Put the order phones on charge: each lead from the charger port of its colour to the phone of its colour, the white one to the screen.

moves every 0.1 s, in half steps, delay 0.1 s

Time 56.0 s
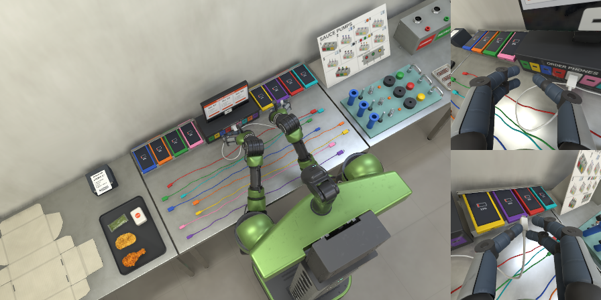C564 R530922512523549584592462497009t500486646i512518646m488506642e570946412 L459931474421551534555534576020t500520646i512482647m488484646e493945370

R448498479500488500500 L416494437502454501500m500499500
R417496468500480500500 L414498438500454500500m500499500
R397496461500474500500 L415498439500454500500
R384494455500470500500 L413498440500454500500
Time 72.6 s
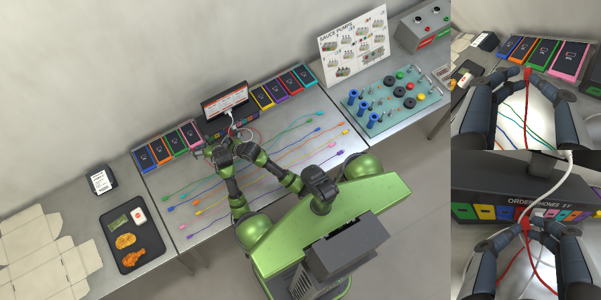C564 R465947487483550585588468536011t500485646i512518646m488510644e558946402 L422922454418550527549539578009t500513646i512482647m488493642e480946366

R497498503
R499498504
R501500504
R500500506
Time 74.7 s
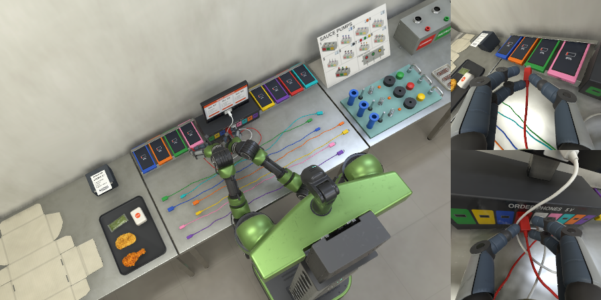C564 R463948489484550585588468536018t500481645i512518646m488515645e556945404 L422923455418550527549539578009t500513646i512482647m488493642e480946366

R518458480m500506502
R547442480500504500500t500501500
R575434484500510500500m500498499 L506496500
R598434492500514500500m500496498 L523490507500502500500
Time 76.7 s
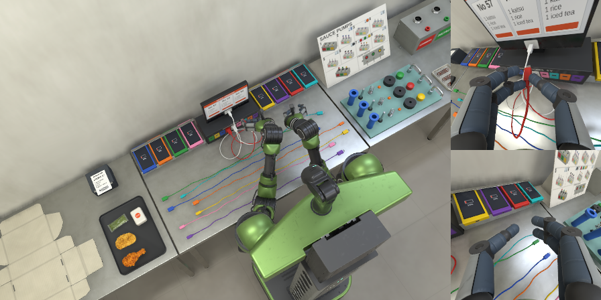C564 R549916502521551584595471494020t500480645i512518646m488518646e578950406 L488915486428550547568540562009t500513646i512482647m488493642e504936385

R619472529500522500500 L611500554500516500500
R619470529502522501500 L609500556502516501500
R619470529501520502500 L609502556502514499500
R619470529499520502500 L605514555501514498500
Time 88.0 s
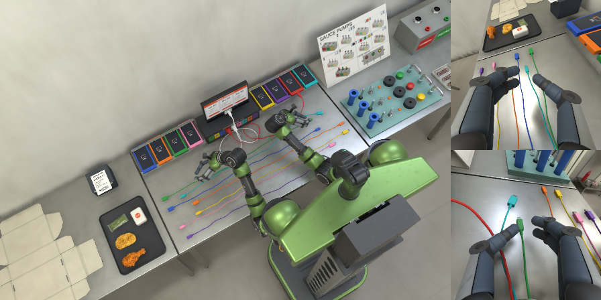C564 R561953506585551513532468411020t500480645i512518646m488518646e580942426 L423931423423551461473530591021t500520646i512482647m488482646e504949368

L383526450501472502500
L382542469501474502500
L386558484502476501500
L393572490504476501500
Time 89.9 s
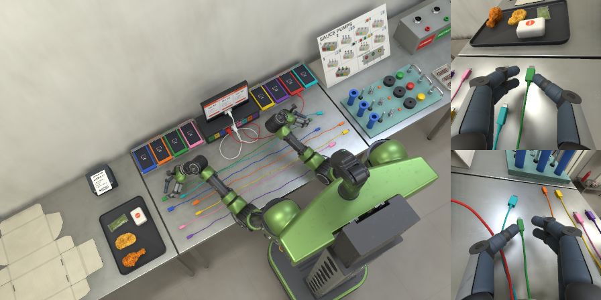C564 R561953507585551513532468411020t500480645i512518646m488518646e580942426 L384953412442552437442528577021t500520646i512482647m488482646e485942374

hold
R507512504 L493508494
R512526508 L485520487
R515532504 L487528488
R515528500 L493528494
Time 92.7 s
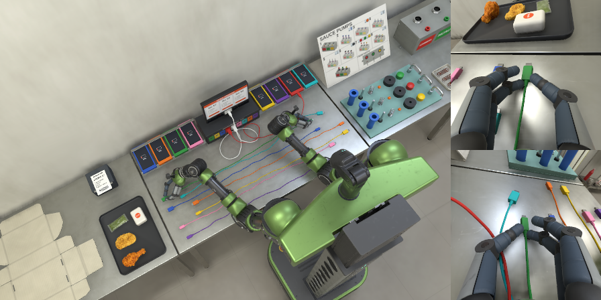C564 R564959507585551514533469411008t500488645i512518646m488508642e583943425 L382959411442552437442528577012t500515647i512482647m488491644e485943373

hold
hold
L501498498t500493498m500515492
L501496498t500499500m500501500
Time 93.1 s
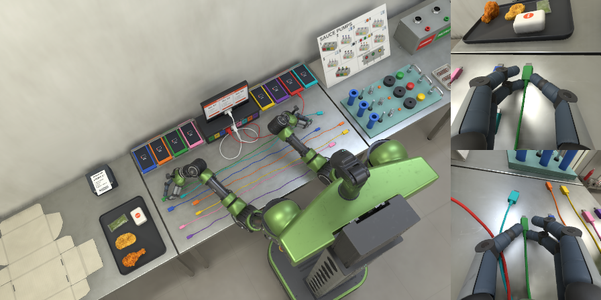C564 R564958507585551514533469411008t500487646i512518646m488507642e583943425 L382959411442552437442528577012t500515647i512482647m488491644e485943373

Lt500502500i500498500m500498500
Lt500503500i500497500m500497500
L502496501t500504500i500495500m500496500
Lt500504500i500498500m500497500
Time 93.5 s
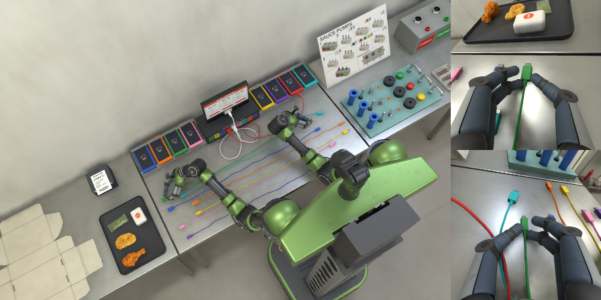C564 R564958507585551514533469411008t500487646i512518646m488507642e583943425 L382958411442552437442528577015t500517647i512480647m488489644e485943373

Lt500504500i500501500m500499500
Li500503500
hold
hold
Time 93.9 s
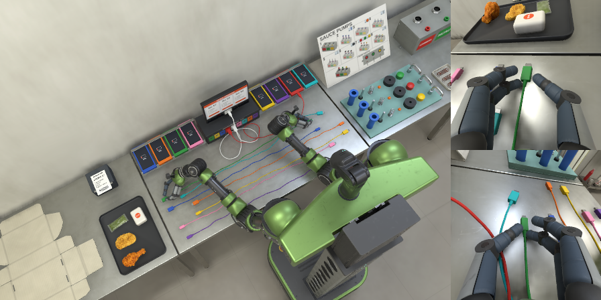C564 R564958507585551514533469411008t500487646i512518646m488507642e583943425 L382958411442552437442528577021t500520647i512479647m488486644e485943373

L501496496
L502496494500498500500
L502498494500496500500t500502500
L502504494t500501499m500497501
Lt500499499m500496502
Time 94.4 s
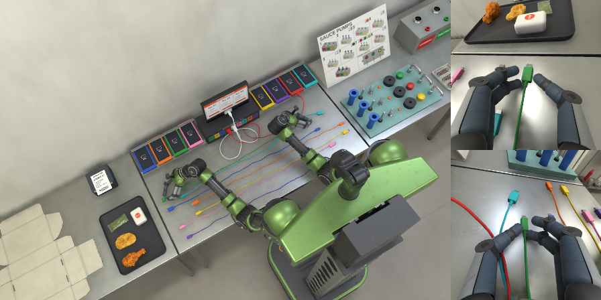C564 R564958507585551514533469411008t500487646i512518646m488507642e583943425 L382958410443552437441528576021t500522647i512481647m488487644e485943373

hold
hold
Lm500510500
Lt500497500m500525487
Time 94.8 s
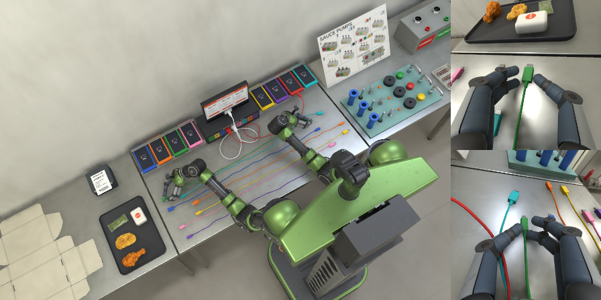C564 R564958507585551514533469411008t500487646i512518646m488507642e583943425 L382958410443552436441528576022t500521646i512481647m488483646e485943373

Lt500480496
Lm500520488
Lt500480495m500525483
Lt500484495
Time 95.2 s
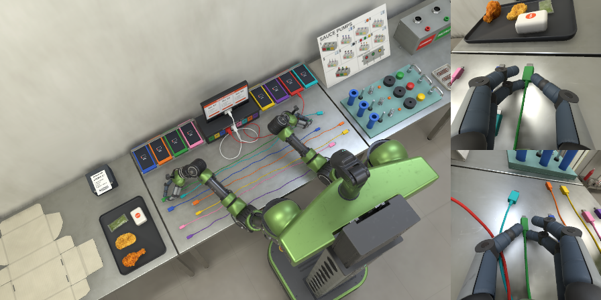C564 R564958507585551514533469411008t500487646i512518646m488507642e583943425 L382959410443552436441528576013t500516647i512481647m488491644e485943373

Lt500486495m500529481
hold
hold
R499478498500498500500 L506476502500502500500
R491454493498494499500 L513452506500506500500
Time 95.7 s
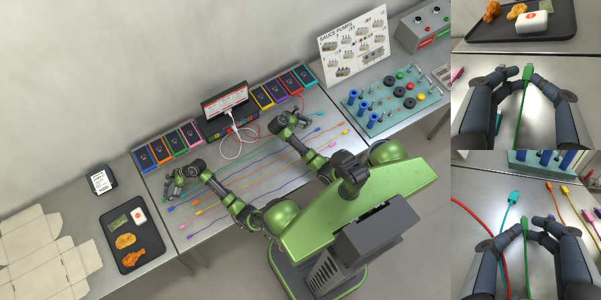C564 R564958507585551514533469411008t500487646i512518646m488507642e583943425 L382959410443552436441528576013t500516647i512481647m488491644e485943373

R472434482499482498500 L535430516500520500500
R454428470499468498500 L557424525500532500500
R442428463499460498500 L572424531500542500500
R439428460499456498500 L578426534499544502500
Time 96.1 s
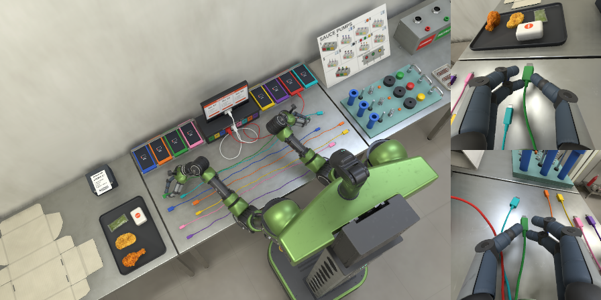C564 R559949505583551521542468415008t500486646i512518646m488506642e582943423 L387949412437552442449528581013t500516647i512481647m488491644e488944372

R436432463499456498500 L578432534498544501500
R433434466499456498500 L578438534498544501500
R431440472499456498500 L575446536498544499500
R428446476499456498500 L573454537498544499500
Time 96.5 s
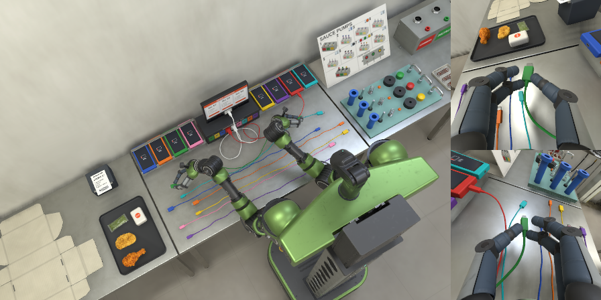C564 R548937499575550543562466429008t500486646i512518646m488506642e579944419 L400937419423551461473528592013t500516647i512481647m488491644e495948368

R426458483499456498500 L571468543498544499500
R422468490499456498500 L568480546498546499500
R418476496499456498500 L567488550500546500500
R417480499499456498500 L564494551500544500500
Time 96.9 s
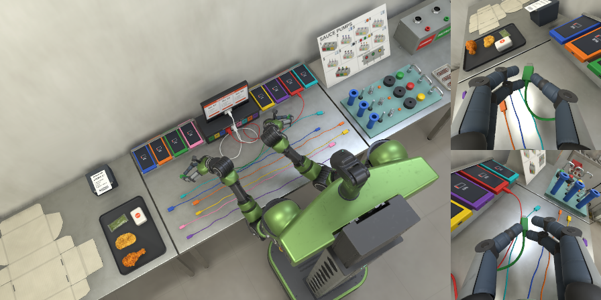C564 R534929497562549561578464449008t500486646i512518646m488506642e576943417 L413931427416551483499530596013t500516647i512481647m488491644e500949365

R416480501499456498500 L564496553500544500500
R418482502499456498500 L564498553498544499500
R418482502499456498500 L564498553498546499500
R421482501498458499500 L563500555500546500500
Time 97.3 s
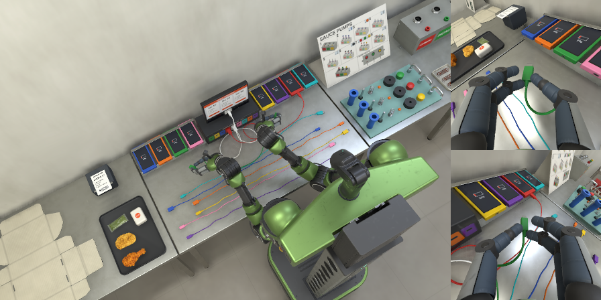C564 R518926497545549575588462472009t500486646i512518646m488506642e572941417 L424930437414551506525530592013t500516647i512481647m488491644e504951361

R435484500498464499500 L563502555500546500500
R452488499498472499500 L562508559500546500500
R473492501 L559514562498546499500
R489494501500492500500 L556524566498546499500
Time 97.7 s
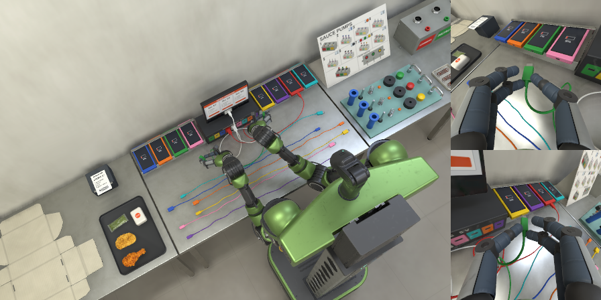C564 R505923498527549583592461493009t500486646i512518646m488506642e569939418 L435931448419551530549531581013t500516647i512481647m488491644e506951360

L553532569498544499500
R502498499 L548540572500544500500
L534548572500536500500
R502500499 L516554569500528500500
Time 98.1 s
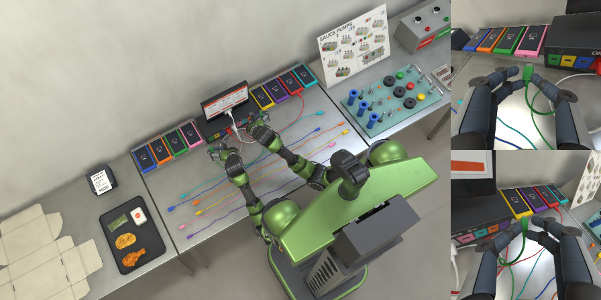C564 R503922498524549584592461496009t500486646i512518646m488506642e568939418 L444936460430552550569532565013t500516647i512481647m488491644e506951360

L498552558
L490544543
L491526524
hold
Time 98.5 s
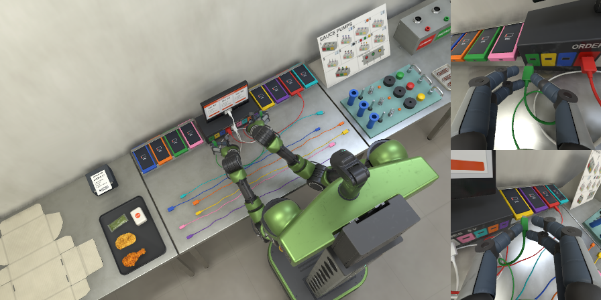C564 R503923498524549584592461496009t500486646i512518646m488506642e569939418 L446945471437552558577532556013t500516647i512481647m488491644e505951363

L499502502
hold
hold
hold
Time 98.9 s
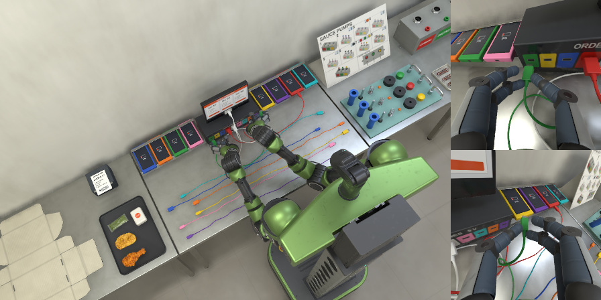C564 R503923498524549584592461496009t500486646i512518646m488506642e569939418 L445947473437552558577532556013t500516647i512481647m488491644e505950363

hold
L499498504502502499500
L495500509506504500500
L493500510
L493500509
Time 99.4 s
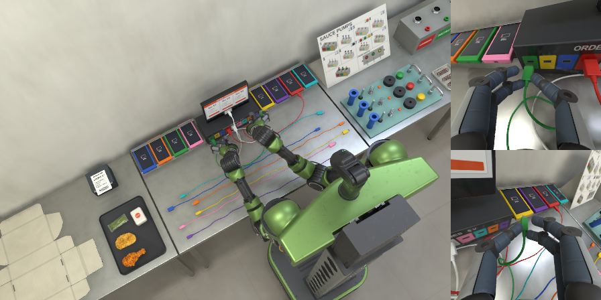C564 R503923498524549584592461496009t500486646i512518646m488506642e569939418 L444947474438551560578530555013t500516647i512481647m488491644e504950364

L496498507
hold
L501498502
L503498505
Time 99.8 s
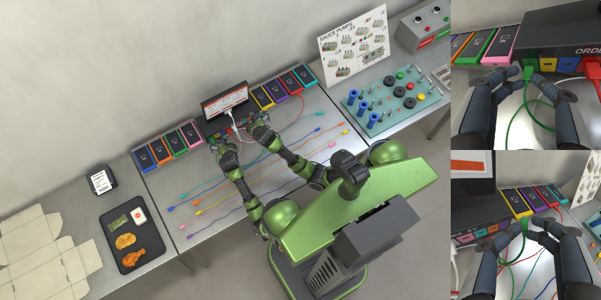C564 R503923498524549584592461496009t500486646i512518646m488506642e569939418 L443947475438550560578530555013t500516647i512481647m488491644e504950364

L500498506
L498498508
L498498506500502500500
hold
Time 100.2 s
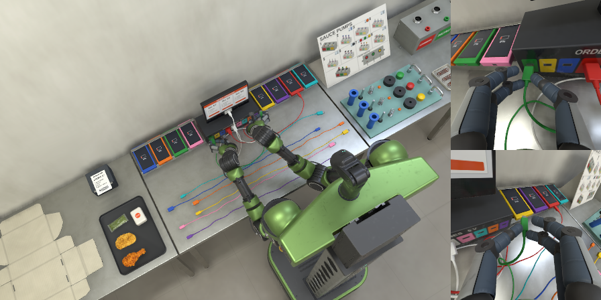C564 R503923498524549584592461496009t500486646i512518646m488506642e569939418 L443947475438551560578530555013t500516647i512481647m488491644e504950365

hold
hold
L497500510
L494500515
L490500520
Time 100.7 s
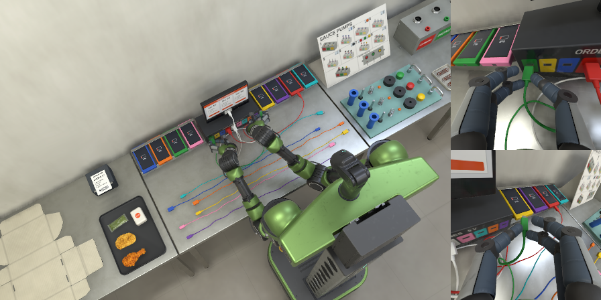C564 R503923498524549584592461496009t500486646i512518646m488506642e568939418 L443947476439551560578530554013t500516647i512481647m488491644e503950365

L490498520
L490500520
hold
hold
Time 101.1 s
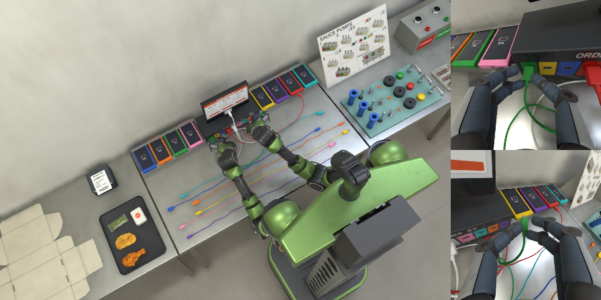C564 R504922498524549584592461496009t500486646i512518646m488506642e568939418 L442947477439551560578530554013t500517647i512481647m488491643e502949367

hold
L498498506t500489496m500522487
L502498499t500496499m500508497
Lt500501500i500499500m500499500
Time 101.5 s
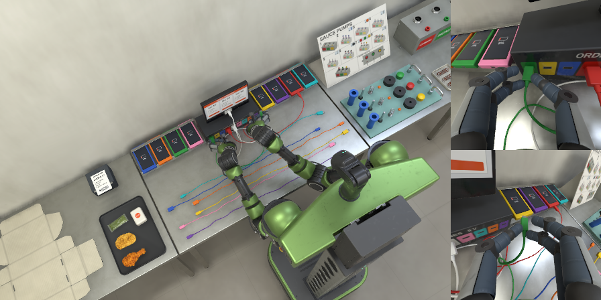C564 R503923498524549584592461496009t500486646i512518646m488506642e568939418 L442947477439551560578530554014t500517647i512481647m488491643e502949367

L503496497t500502500i500497500m500498500
L505480489t500503500m500497500
L509460476500498500500i500499500
L500442450500492500500i500503500m500499500
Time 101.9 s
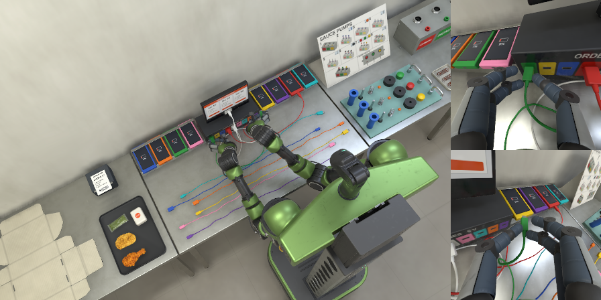C564 R503923498524549584592461496009t500486646i512518646m488506642e569939418 L443946476439551561578530554018t500519647i512479647m488489643e503950366

R499496496 L486436425500486500500t500502499m500498501
R484488483500496500500 L472436409500480500500t500501499m500496502
R462478464500492500500 L461438402500476500500t500500499m500495503
R437466445500486500500 L453440402500472500500t500499499m500495502
